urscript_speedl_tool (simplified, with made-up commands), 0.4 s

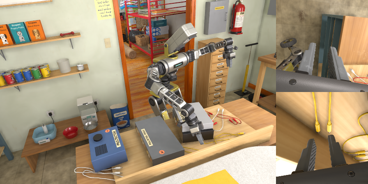R 295 794 824, 36 90 -25, 25 17 95, 24. L 740 629 1534, 14 99 -10, 18 -12 -98, 24. Base. Camera 897, -5 47 88, 99 10 0

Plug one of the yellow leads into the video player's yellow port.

right: speedl(in_tool([-0.002, -0.007, 0.028, 0.13, 0.03, 0.25]), a=5)
right: rq_move(200)
left: speedl(in_tool([0.000, 0.000, 0.000, 0.00, 0.00, 0.00]), a=5)
left: rq_move(198)
set_base([0.000, 0.000, 0.000])
